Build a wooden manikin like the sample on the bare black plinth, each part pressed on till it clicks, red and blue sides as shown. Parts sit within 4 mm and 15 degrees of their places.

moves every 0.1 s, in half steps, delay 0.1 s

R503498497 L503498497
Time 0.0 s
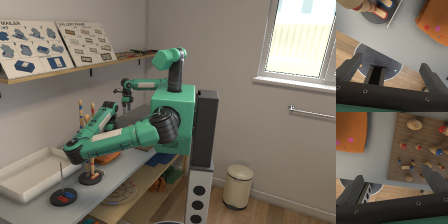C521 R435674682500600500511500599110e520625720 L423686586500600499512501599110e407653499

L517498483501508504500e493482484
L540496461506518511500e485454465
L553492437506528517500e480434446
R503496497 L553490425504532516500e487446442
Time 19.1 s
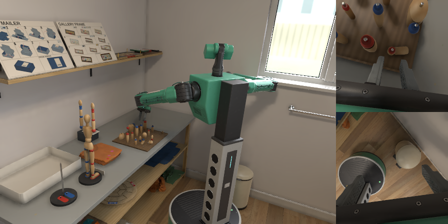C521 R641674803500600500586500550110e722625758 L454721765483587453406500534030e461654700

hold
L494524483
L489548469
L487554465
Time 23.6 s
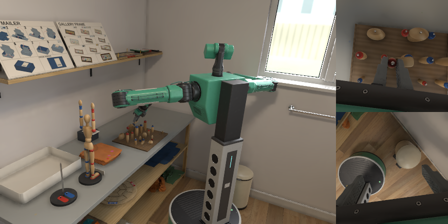C521 R641674802500600500586500550110e722625758 L447701709459587527554499584016e435627614

L537502472501524501500
hold
L501500499
hold
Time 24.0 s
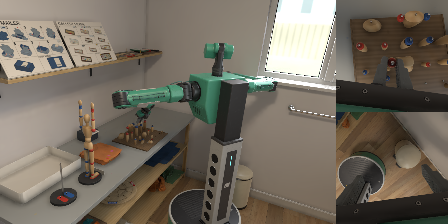C521 R641674802501600500586500550110e722625758 L453701704463587533565500576016e437625606

hold
hold
B499502503
B496510512
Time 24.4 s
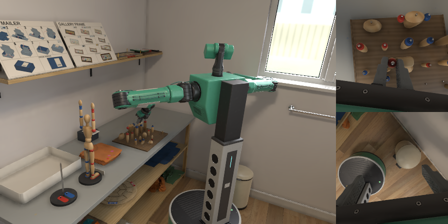C521 R641674802501600500586500550110e722625758 L453701704462587533565500576016e437625606

B491522525
B486534539
B481544551
B477552561
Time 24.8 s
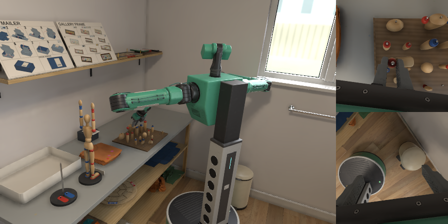C521 R622674797500600499582500558110e710625759 L443701683460587529558500581016e436625588

B474556567
B473559572
B473559572
B473559571
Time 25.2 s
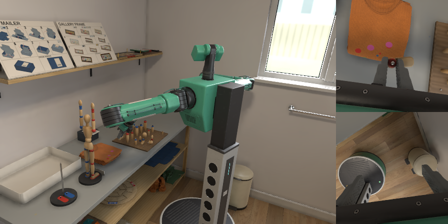C521 R578674778501600500569500573110e674625758 L426701630455587521541500591016e437625539

B475554564
B478548558
B483539547
L506496506499500501500 B487530536
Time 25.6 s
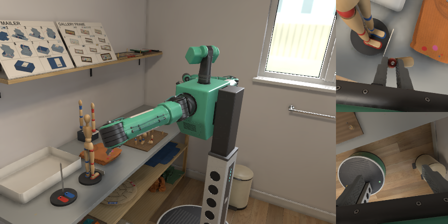C521 R543673752501600500554499584110e639625751 L420702579452587513524499597016e449625490

B493519522
hold
hold
hold
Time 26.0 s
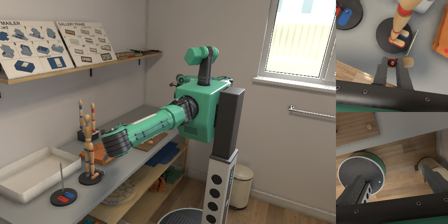C521 R533673743501600500550499587110e626625746 L420702564451587510519499598016e455625472

hold
hold
hold
hold
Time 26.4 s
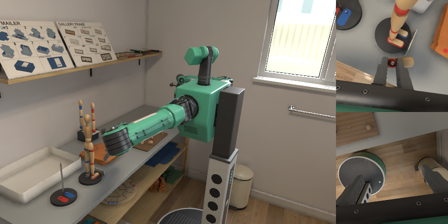C521 R534674744501600500550500587110e626625746 L420701566451587510519500598016e455625473

hold
hold
hold
L492508477499514496500
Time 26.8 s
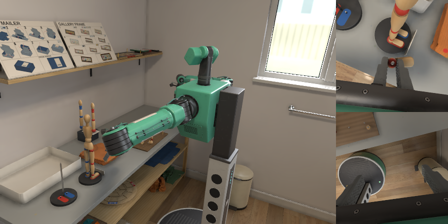C521 R534674744501600500550500587110e626625746 L420701566451587510519500598016e455625473

L485516456497530492500
L480520443497536492500
L479520445497538492500
L478520446496536490500
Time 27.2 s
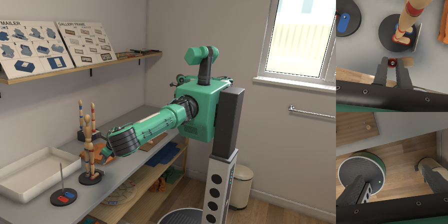C521 R534674744501600500550500587110e626625746 L417705557458589517538500592016e462622466

L475520446494536491500
L475520446493536493500
L473520445494538494500
L472520446494536494500
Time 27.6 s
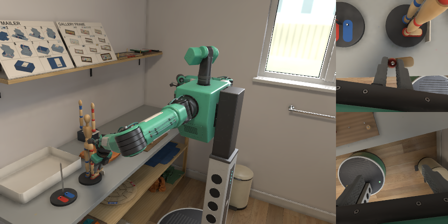C521 R534674744501600500550500587110e626625746 L412709548469592523559500581016e470619462

L469522443494536494500
L468522445493538496500
L463524443493538496500
L458524446493538496500
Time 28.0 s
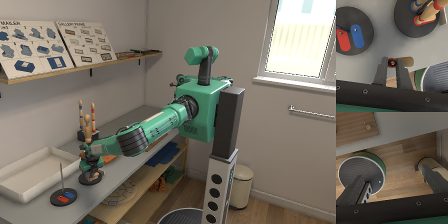C521 R534674744501600500550500587110e626625746 L405714536479594526578500563016e471618461

L451526445494538497500
L444526449497538500500
L438526455500538503500
L434522462503538503500
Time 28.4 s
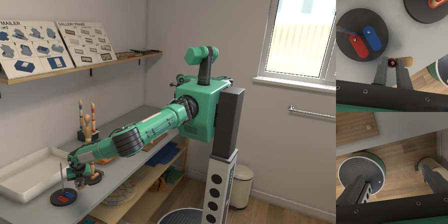C521 R534674744501600500550500587110e626625746 L395719525489595528592499539016e467620464

L436516470506538503500
L443510483506538503500
L451506490507538501500e456520538
L462500498507536501500e456516538
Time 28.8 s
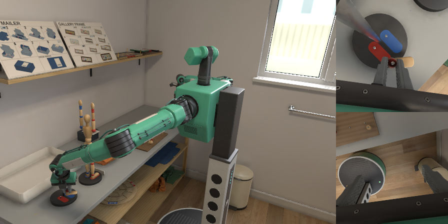C521 R534674744501600500550500587110e626625746 L380724519497594535600499509016e458625470

L470494501507536501500
L479492504508538500500
L484492504508538500500
L486492506507536499500
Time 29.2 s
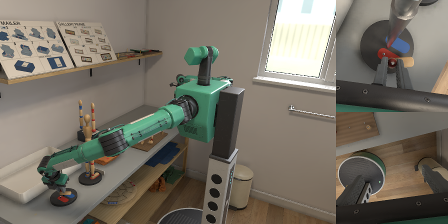C521 R534674744501600500550500587110e627625746 L374723519506592539599500485016e450629477

L490494507506536497500
L491494508506538497500
L494498508506538497500
L496504507506536497500
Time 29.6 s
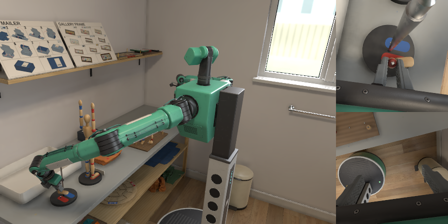C521 R534674744501600500550500587110e627625746 L371722520518589541591500459016e444633484

L499510507506536497500
L500524506503528497500
L501534504501520499500
L501524501
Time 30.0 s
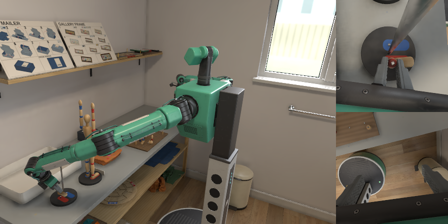C521 R534674744501600500550500587110e627625746 L370726522531587538577500437016e438638494

L503508500500504500500
hold
hold
hold
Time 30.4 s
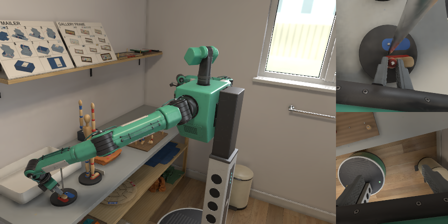C521 R534674744501600500550500587110e627625746 L370728522532587537575500434016e437641497

hold
hold
L501496501
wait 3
L501504501
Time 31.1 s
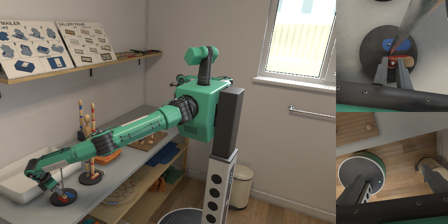C521 R534674744501600500550500587110e627625746 L370728522532587537575500434016e437641497

L501510504
L503510503
L501508501
L503508500
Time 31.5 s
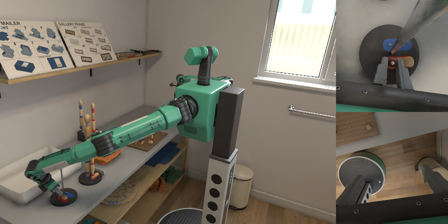C521 R534674744501600500550500587110e627625746 L370730523532587537575500434016e437642498

L503508500
L504512499
L503514500e493506516
L504516501
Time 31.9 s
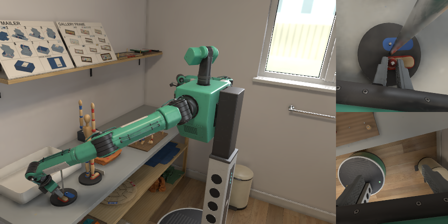C521 R534674744501600500550500587110e627625746 L370732523532587537575500434016e436643499

L506520503
L506522503
L506518503
L504506501
